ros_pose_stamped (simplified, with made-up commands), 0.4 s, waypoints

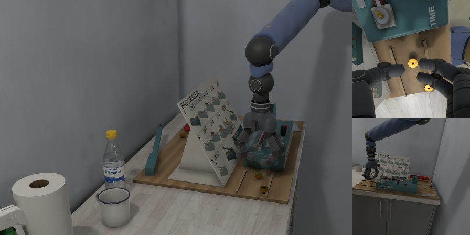R 623 -83 70, 0 -1 -100, -100 2 0, 23, tips 0 -24 158, 15 22 160, -15 22 160. Base. Camera 118 1112 657, 54 -78 -32, -83 -56 -3
pose: {position: {x: 0.6228, y: -0.0826, z: 0.0696}, orientation: {x: 0.700, y: -0.714, z: 0.001, w: 0.003}}
gripper: {position: 0.0232}
thumb: {thumb_x: 0.0000, thumb_y: -0.0237, thumb_z: 0.1583}
index: {index_x: 0.0152, index_y: 0.0220, index_z: 0.1603}
middle: {middle_x: -0.0152, middle_y: 0.0221, middle_z: 0.1602}
base: {forward: 0.0000, left: 0.0000, turn_left: 0.000}

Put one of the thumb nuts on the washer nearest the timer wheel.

pose: {position: {x: 0.6193, y: -0.0758, z: 0.0613}, orientation: {x: 0.701, y: -0.714, z: 0.000, w: 0.002}}
gripper: {position: 0.0234}
thumb: {thumb_x: 0.0000, thumb_y: -0.0238, thumb_z: 0.1582}
index: {index_x: 0.0152, index_y: 0.0221, index_z: 0.1602}
middle: {middle_x: -0.0152, middle_y: 0.0217, middle_z: 0.1601}
base: {forward: 0.0000, left: 0.0000, turn_left: 0.001}
